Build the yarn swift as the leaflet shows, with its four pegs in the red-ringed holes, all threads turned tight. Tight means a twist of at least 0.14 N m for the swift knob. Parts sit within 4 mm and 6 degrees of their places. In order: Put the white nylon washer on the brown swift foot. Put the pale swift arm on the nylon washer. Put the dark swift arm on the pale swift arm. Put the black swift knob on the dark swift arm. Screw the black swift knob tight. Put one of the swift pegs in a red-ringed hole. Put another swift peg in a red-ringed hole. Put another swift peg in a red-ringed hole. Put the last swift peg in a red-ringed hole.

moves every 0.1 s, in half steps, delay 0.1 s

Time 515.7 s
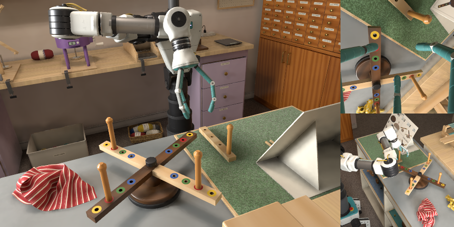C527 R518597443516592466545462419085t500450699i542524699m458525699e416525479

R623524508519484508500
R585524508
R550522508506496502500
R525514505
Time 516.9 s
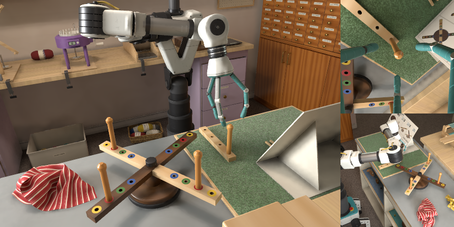C527 R542606445515597479555474421083t500452699i541524699m458524699e440525470

R512578489t500512500i490494500m510494500e515540489
R505570497t500511500i490494500m510494500e509532492
R503560500t500511500i490494500m510494500
R502546501t500511500i490494500m510494500
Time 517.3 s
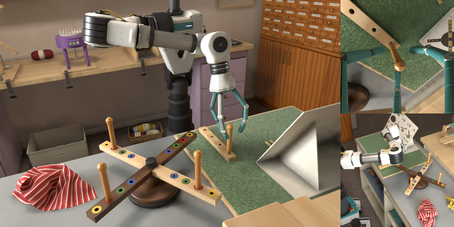C527 R543618443515597479555474421053t500467699i529517699m471517699e443531468

R502534501t500511500i490494500m510494500
Rt500511500i490494500m510494500
R500508503t500511500i490494500m510494500
Rt500501500i497499499m503499499
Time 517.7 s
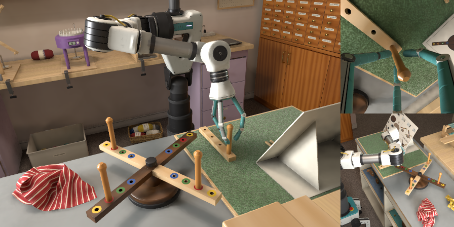C527 R543623442515597479555474421024t500482699i516509699m484509699e443534468

Rt500508498i489494496m511494496
Rt500503500i497499500m503499500
Rt500505499i494496499m506497499
R502496501t500511496i485491494m515491494
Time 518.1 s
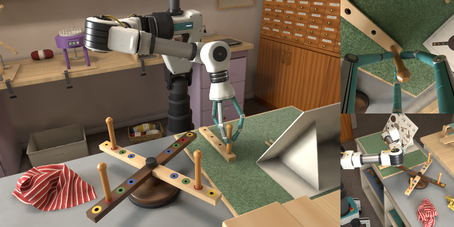C527 R543624442515597479555474421014t500487699i511507699m489507699e443534468

R502492501t500518492i475485487m525485487
R502482501
R500468503
R491444505498502499500
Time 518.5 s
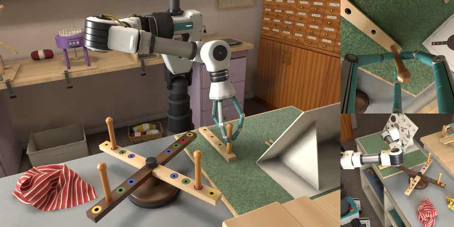C527 R543622442515597479555474421010t500488697i510506698m490506698e443534468

R475422505494504498500
R441410506486512491500
R406410508482520488500e383472541
R377418507489526491500e376474550
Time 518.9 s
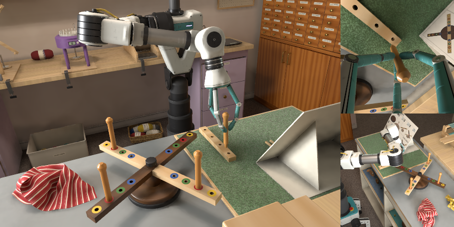C527 R536609442517595472550468420010t500488697i510506698m490506698e432529471

R366426506503530500500e384476552
R369438501516528508500e412476547
R381450500524526512500t500516494i475487488
R401468501521518512500
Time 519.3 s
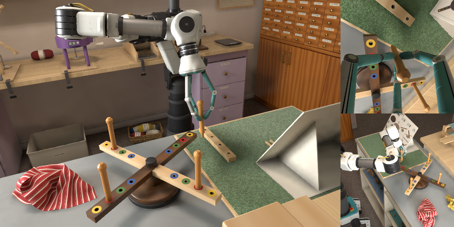C527 R514599442512596474537471412010t500488697i510506698m490506698e416525479

R422486503515512510500
R451502503
R475508502
R492508504
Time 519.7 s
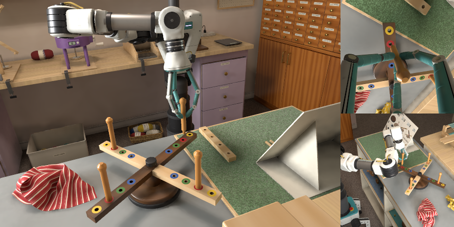C527 R504598442508598480534478408010t500488697i509506698m490506698e411525482

hold
hold
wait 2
R502500501
R503502500
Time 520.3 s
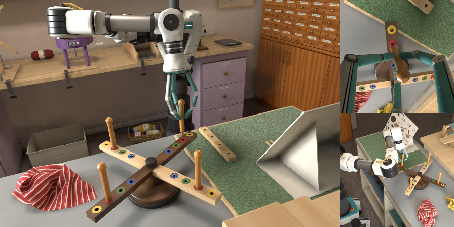C527 R504599443507598480534479408010t500488697i509506698m490506698e411526482

R503506500t500516495i475488488m525487488
R506508499
R504508501
R504508501
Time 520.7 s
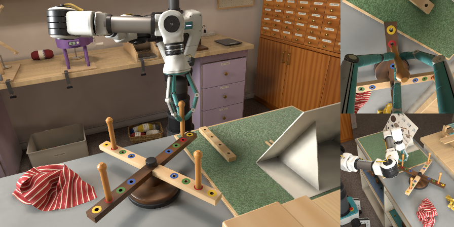C527 R504600442507598480534479408010t500488698i509506698m490506698e411526481

R503510503
R503512503
R502512504
R500512503
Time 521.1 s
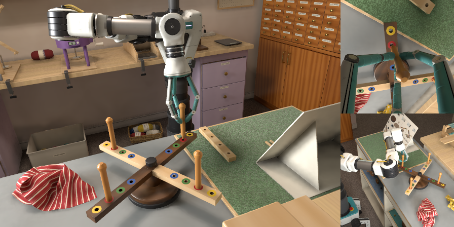C527 R504602442507598480534479408010t500488698i509506698m490506698e411527481

R500512503
R500512503
R502512501
R500512503
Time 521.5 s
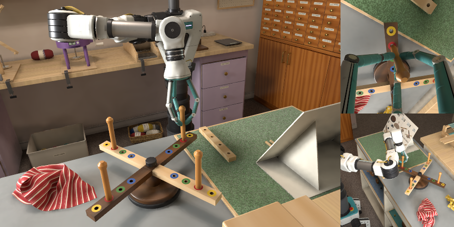C527 R504605442507598480534479408010t500488698i509506698m490506698e411528481

R500512503
R500512503
R502510504
Re496502502
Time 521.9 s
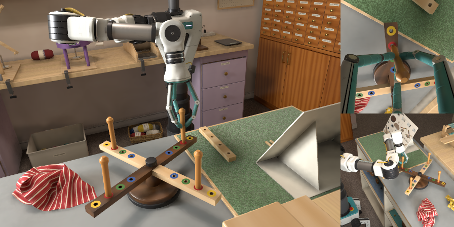C527 R504607442507598480534479408010t500488698i509506698m490506698e411529481

hold
R502496501
hold
R502498501
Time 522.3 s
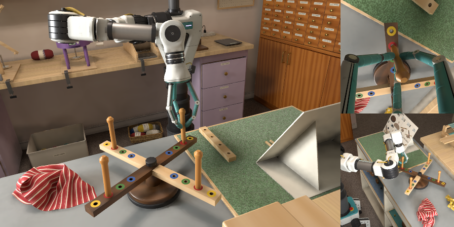C527 R504607442507598480534479408010t500488698i509506698m490506698e411529481

hold
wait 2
R500484503498500499500
R502468504497500497500
R502458504
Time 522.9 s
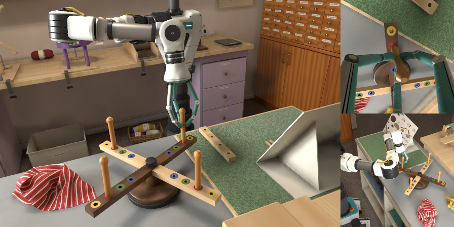C527 R504605442507598480534478408010t500488698i509506698m490506698e411528481

R502458504t500515495i474488488m526487488
R500466503
R502474501
hold
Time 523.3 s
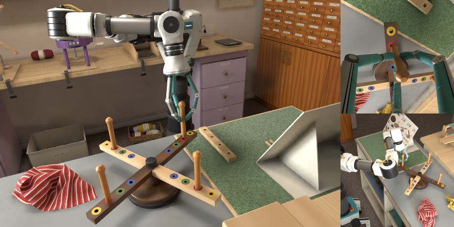C527 R504600442508597479533477409010t500488698i509506698m490506698e410527482

hold
R502494504
hold
hold
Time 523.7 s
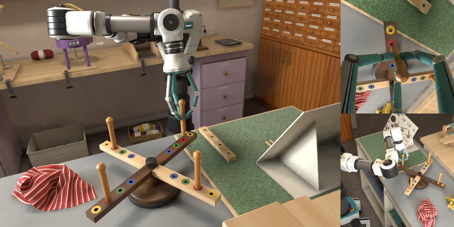C527 R504599442508597479533477409010t500488698i509506698m490506698e410526482

hold
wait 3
R502500501
R500502503
R500506503
